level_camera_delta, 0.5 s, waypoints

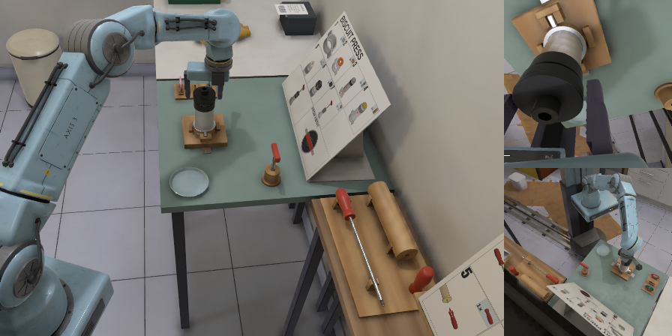R -30 746 941, 0 100 0, 100 -1 3, 72. Base. Camera 1690, 6 74 67, 100 -8 0

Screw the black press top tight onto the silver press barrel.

R478501531499370500500 B500500500
